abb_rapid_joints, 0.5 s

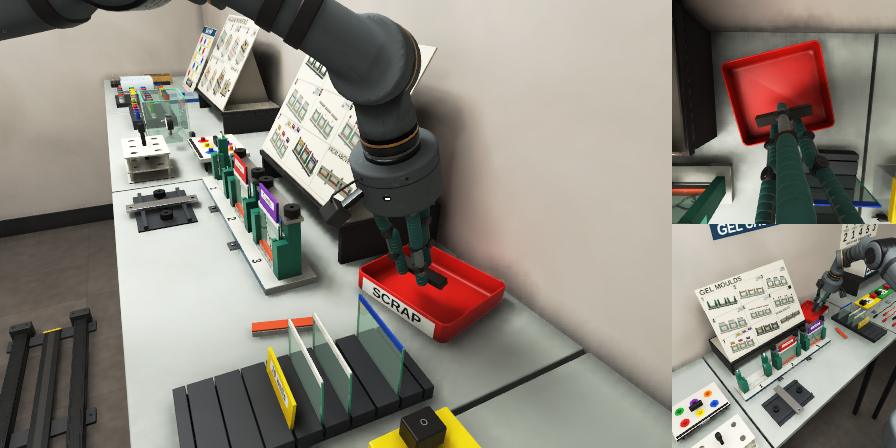R joints 37 -14 62 58 4 52 -92, 739 -265 70, 35 8 -93, 66 -73 18, 25. Torso joints 751. Base. Camera 410 -656 399, 40 79 -47, 90 -44 2
MoveAbsJ [37.1,-13.7,62.2,57.6,4.1,51.8,-91.7], vmax, fine, tool0;
g_MoveTo 24.6;
Set_torso [750.8];
Set_base [0.0,0.0,0.0];

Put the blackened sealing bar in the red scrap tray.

MoveAbsJ [37.1,-13.9,63.7,57.7,5.0,50.0,-91.7], vmax, fine, tool0;
g_MoveTo 15.3;
